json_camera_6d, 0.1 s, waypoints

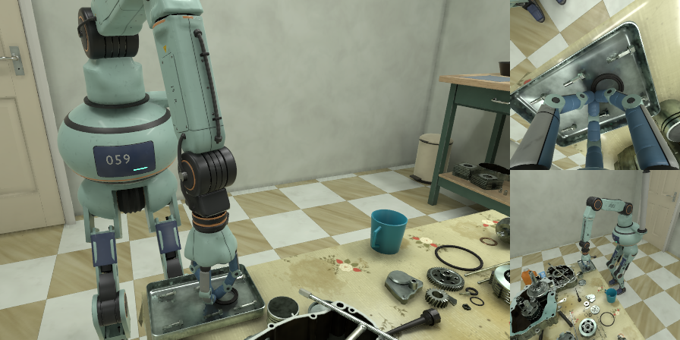R -78 234 664, 0 93 36, 78 23 -59, 2, tips 0 -9 143, 8 3 144, -8 2 144. Camera 474, 0 -93 -36
{"arm": {"position": [-0.078, 0.234, 0.664], "rotation": [0.629, -0.279, 0.725, 0.777, 0.227, -0.587], "gripper": 0.002, "thumb": [0.000, -0.009, 0.143], "index": [0.008, 0.003, 0.144], "middle": [-0.008, 0.002, 0.144]}}

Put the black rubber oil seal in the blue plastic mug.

{"arm": {"position": [-0.078, 0.232, 0.663], "rotation": [0.625, -0.275, 0.731, 0.781, 0.223, -0.584], "gripper": 0.000, "thumb": [0.000, -0.005, 0.141], "index": [-0.001, 0.000, 0.139], "middle": [0.001, -0.001, 0.139]}}
